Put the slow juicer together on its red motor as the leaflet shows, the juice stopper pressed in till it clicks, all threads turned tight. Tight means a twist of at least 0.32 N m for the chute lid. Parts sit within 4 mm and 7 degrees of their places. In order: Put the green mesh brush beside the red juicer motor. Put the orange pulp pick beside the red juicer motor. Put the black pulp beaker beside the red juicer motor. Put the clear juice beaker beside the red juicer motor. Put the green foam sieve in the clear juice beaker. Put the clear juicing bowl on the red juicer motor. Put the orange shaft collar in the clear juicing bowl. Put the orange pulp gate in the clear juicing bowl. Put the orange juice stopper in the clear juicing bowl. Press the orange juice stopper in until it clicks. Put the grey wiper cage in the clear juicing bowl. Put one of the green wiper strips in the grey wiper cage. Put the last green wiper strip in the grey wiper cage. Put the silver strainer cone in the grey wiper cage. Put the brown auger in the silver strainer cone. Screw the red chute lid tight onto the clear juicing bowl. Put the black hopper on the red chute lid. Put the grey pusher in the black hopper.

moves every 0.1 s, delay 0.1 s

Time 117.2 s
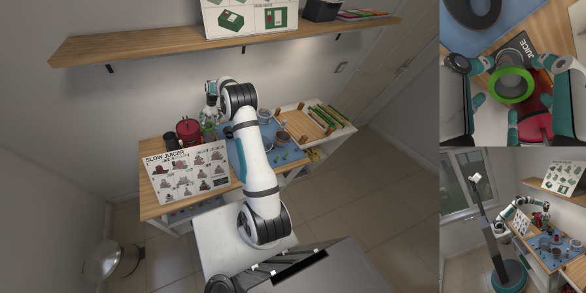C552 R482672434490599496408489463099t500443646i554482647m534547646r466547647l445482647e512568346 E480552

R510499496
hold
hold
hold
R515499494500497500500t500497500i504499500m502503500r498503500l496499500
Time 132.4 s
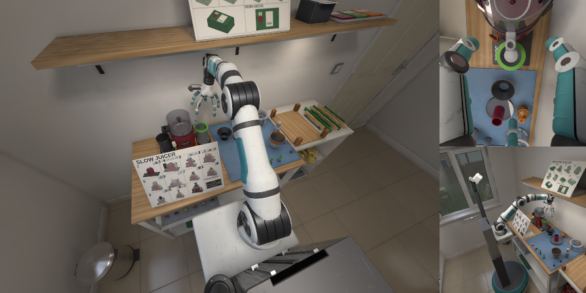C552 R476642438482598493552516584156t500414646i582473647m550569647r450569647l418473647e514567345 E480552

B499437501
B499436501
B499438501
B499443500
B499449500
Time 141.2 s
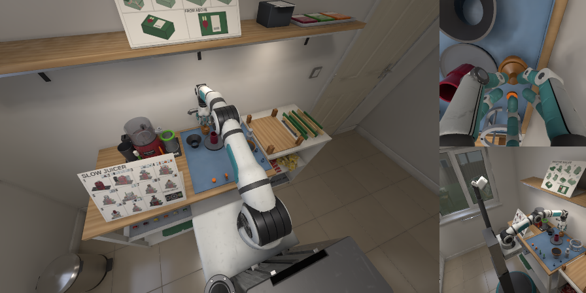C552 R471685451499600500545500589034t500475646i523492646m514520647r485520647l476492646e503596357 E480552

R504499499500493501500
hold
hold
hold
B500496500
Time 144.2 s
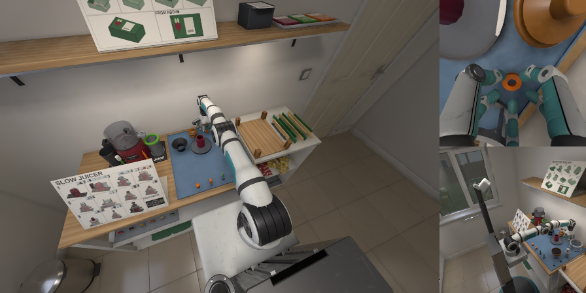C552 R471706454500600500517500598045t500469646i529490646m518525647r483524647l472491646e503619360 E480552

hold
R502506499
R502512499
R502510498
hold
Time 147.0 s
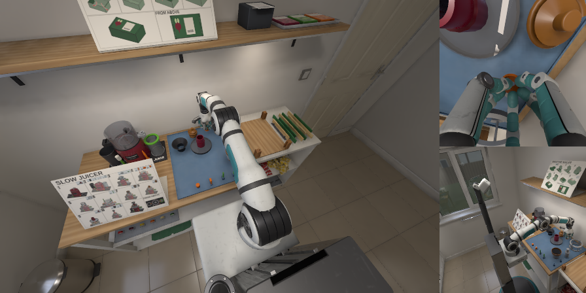C552 R473697450501600502518498598010t500486644i518495647m510512646r494508643l480494648e503599358 E480552

R501499499
hold
R505490493501501500500
R511479484502501500500
R516467475503502501500
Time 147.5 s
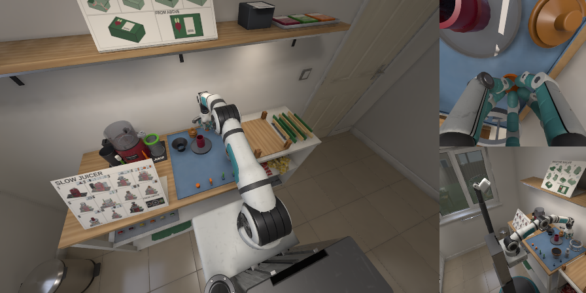C552 R474695448501600503519497598010t500486644i518495647m510512646r494508643l480494648e504596356 E480552

R519461470503503501500
R520459468503503501500
R521460468503503501500
R521460469503503500500
R522460469503502500500
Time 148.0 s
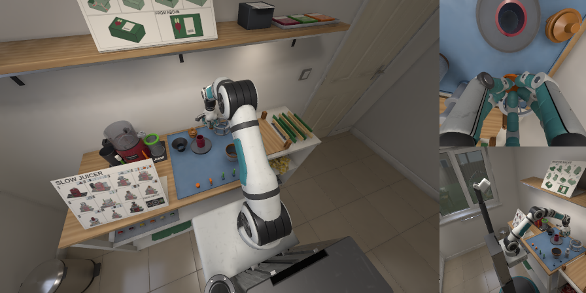C552 R484674432499600510524491597010t500486644i518495647m509512646r494508643l480494648e510565342 E480552

R522460469502502501500
R521459469502502501500
R519463472502502501500
R516469476502502500500
R511480484501501500500
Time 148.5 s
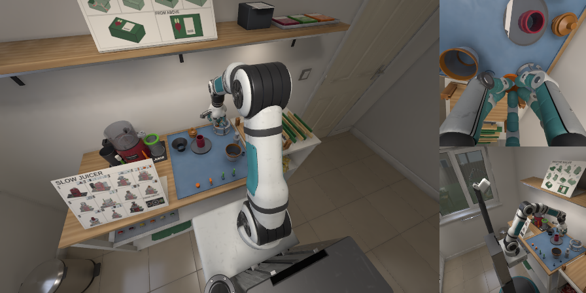C552 R494653417498599516528486595010t500486644i518495647m509512646r494508643l480494648e518545322 E480552

hold
R501499499
hold
hold
hold
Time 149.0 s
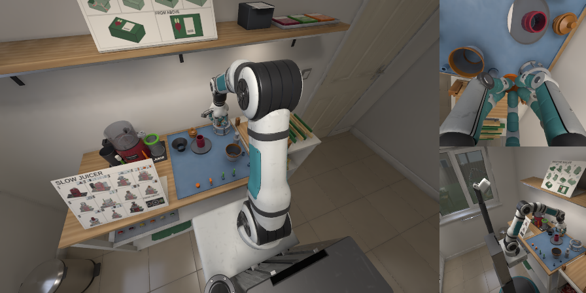C552 R496650414498599516528485595010t500486644i518495647m509512646r494508643l480494648e520542316 E480552

B500503500
B500509500
B500517500
B500525500
B501533499
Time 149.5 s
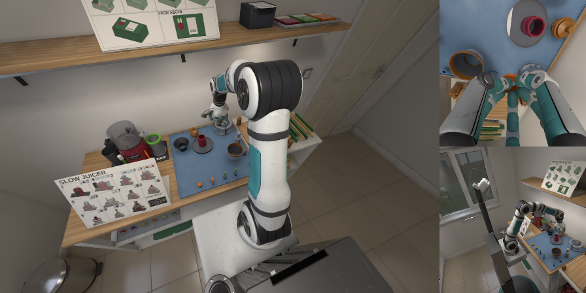C552 R495650414498599516528485595010t500486644i518495647m509512646r494508643l480494648e520542316 E480552

B501541499
B501547499
B501552499
B501556499
B501561499
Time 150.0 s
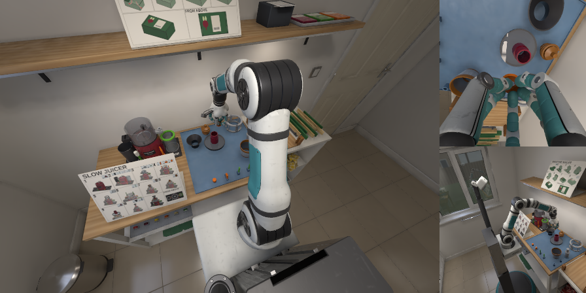C552 R495650414498599516528485595010t500486644i518495647m509512646r494508643l480494648e523542317 E480552

B501564499
B501566499
B501566500
B501566499
B501565499
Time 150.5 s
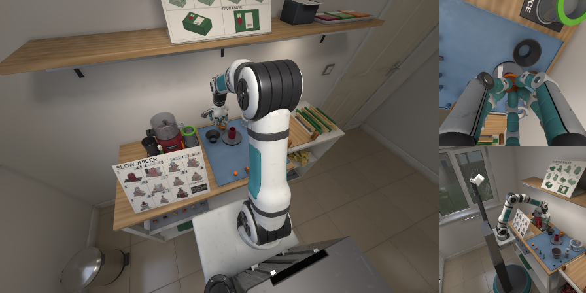C552 R496650414498599516528485595010t500486644i518495647m509512646r494508643l480494648e524542317 E480552

B501564499
B501561499
B501556499
B501551500
R503499500 B501545500
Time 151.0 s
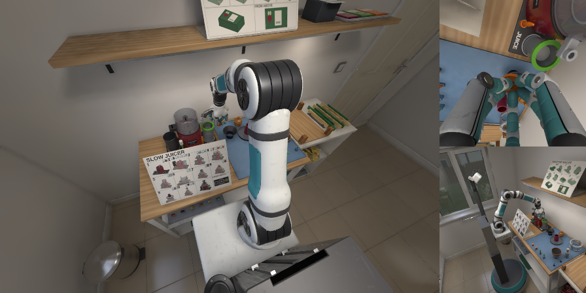C552 R496650414498599516528485595010t500486644i518495647m509512646r494508643l480494648e523542317 E480552

B501539499
B501532499
B500524500
B500516500
B500508500
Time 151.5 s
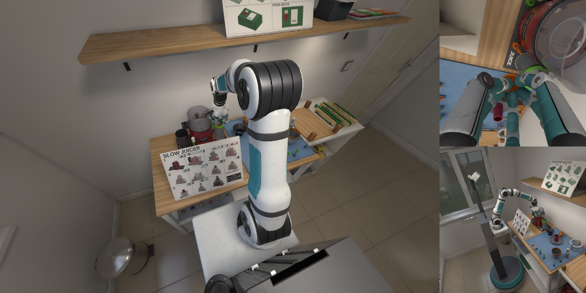C552 R496650414498599516528485595010t500486644i518495647m509512646r494508643l480494648e522542317 E480552

hold
hold
hold
hold
R493486501500501501500
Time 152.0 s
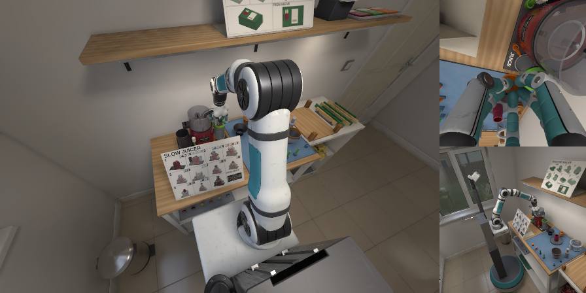C552 R496650414498599516528485595010t500486644i518495647m509512646r494508643l480494648e520542316 E480552

R486473505500502501500
R477467511500503502500
R470470515499503502500
R464482521497503501500
R461496525495503500500
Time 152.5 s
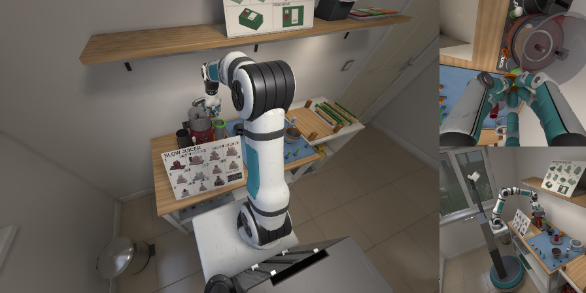C552 R484637420496599515533487594010t500486644i518495647m509512646r494508643l480494648e517543317 E480552

R464512526493503499500
R470521524490503498500
R478526519490502498500
R485525513492501498500
R493516506495500499500
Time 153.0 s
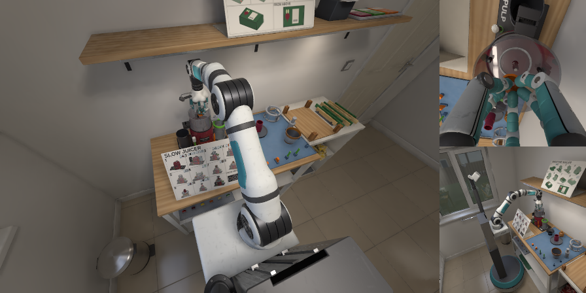C552 R467646432500600499537501593010t500486644i518495647m509512646r494508643l480494648e506562338 E480552

R499505501
hold
R502499499501500500500
hold
hold
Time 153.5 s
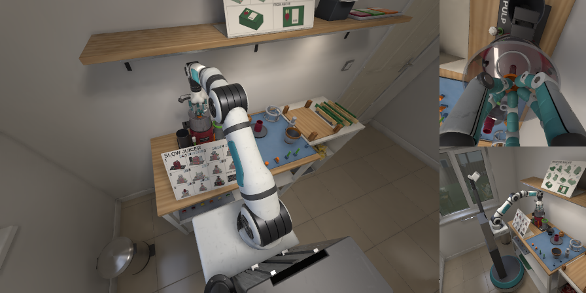C552 R466649433501600496537503593010t500486644i518495647m509512646r494508643l480494648e503568342 E480552

hold
hold
R502505500
R502512500
R501515499
R501512499
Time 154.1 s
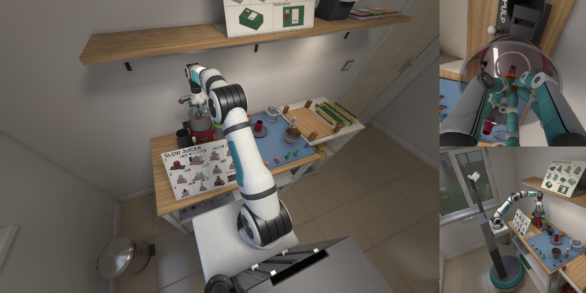C552 R466652433501600496537503593010t500486644i518495647m509512646r494508643l480494648e503569343 E480552

R501510499
R502510499
R502515499
R501520500
R501519500
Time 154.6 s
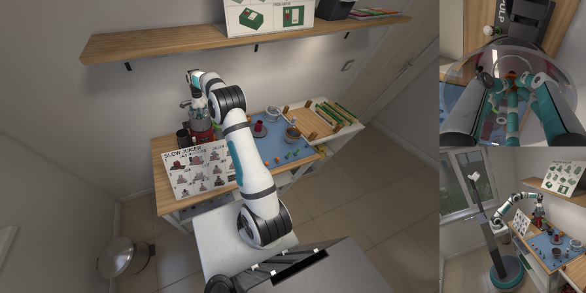C552 R466659433501600496537503593010t500486644i518495647m509512646r494508643l480494648e503570344 E480552

R502515500
R502509500
hold
hold
R502501500
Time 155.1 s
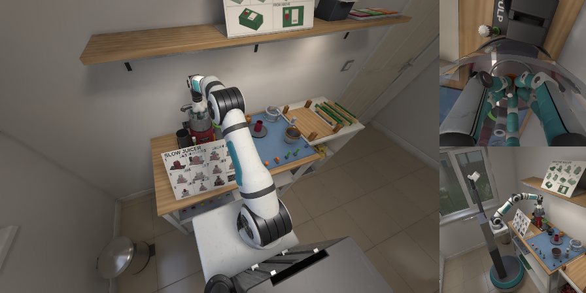C552 R466664433501600496537503593013t500483646i517495646m509512646r494509644l479494648e502572346 E480552

R502498500
R502499500
R502501500
R502503500
R502504500
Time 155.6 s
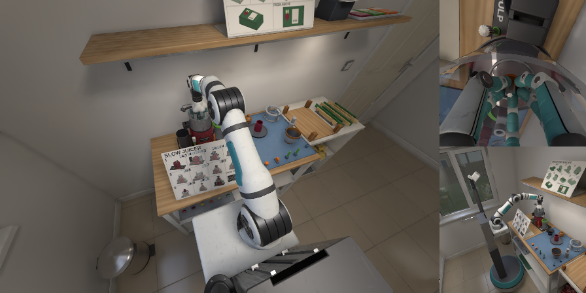C552 R466664433501600496537503593013t500482646i517495646m509512646r494509644l479494648e502572345 E480552

hold
R502504500
hold
hold
hold
Rt500500499i497501498m499499498r498503501l506501496
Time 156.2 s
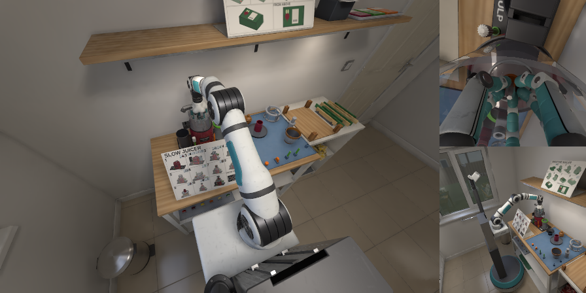C552 R466666433501600496537503593013t500482646i518495647m509512646r494509644l479494648e502572345 E480552

Rt500494500i504498499m504506500r493509502l499499498
Rt500490501i508497500m507510501r490513503l495498499
Rt500491501i509496500m507510501l493497500
R501499499i507498501
Rm504505500r497504500l497499500
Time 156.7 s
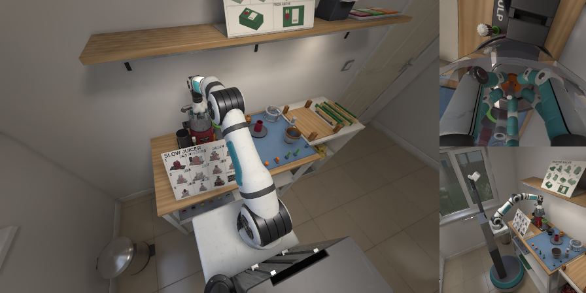C552 R466666433501600496537503593034t500473647i525492646m514519646r485520646l475492647e502572345 E480552

Ri501500500m504505501r498503500
R501497501m504505501r498503500
R501488501
R502479501m504505502
R502474501r498502501
